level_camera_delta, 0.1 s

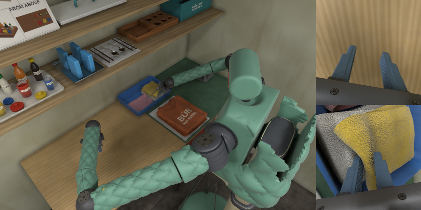R 14 1355 1538, -43 80 42, -57 -60 56, 19. L -379 1267 877, 0 100 0, -40 0 92, 39. Base. Camera 1440, 0 71 71, 100 0 0

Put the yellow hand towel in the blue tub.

R498498503500500500508 L500500500500500500500 B500500500
